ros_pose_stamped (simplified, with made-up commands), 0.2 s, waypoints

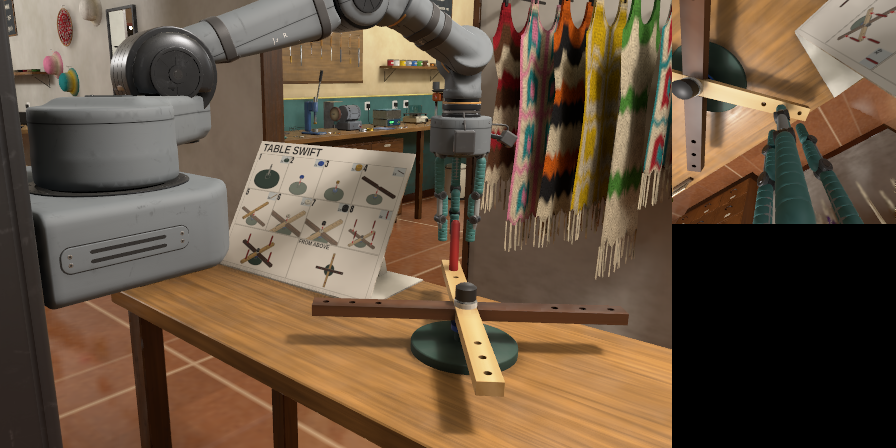R 661 -24 144, 0 0 -100, -14 99 0, 38. Base. Camera -197 -560 400, 70 67 -24, 69 -72 -1
pose: {position: {x: 0.6614, y: -0.0243, z: 0.1436}, orientation: {x: -0.073, y: 0.997, z: 0.001, w: 0.000}}
gripper: {position: 0.0384}
base: {forward: 0.0000, left: 0.0000, turn_left: 0.000}

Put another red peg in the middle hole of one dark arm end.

pose: {position: {x: 0.6583, y: -0.0198, z: 0.1778}, orientation: {x: -0.075, y: 0.997, z: 0.001, w: 0.000}}
